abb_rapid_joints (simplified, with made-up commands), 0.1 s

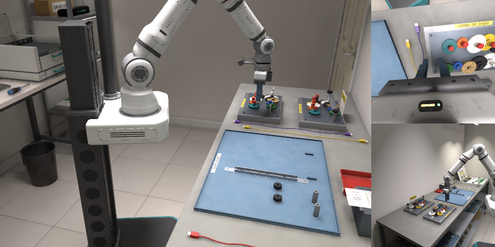R joints -12 32 108 0 41 31, 560 105 112, -1 0 -100, 33 94 0, 27. Torso joints 552. Base. Camera 174 -1234 615, 5 91 -42, 100 -5 0
MoveAbsJ [-11.8,31.8,107.6,0.3,41.1,30.9], v10, fine, tool0;
g_MoveTo 26.9;
Set_torso [551.7];
Set_base [0.0,0.0,0.0];

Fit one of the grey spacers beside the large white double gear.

MoveAbsJ [-5.8,31.0,108.9,0.0,40.7,25.2], v400, fine, tool0;
g_MoveTo 27.5;
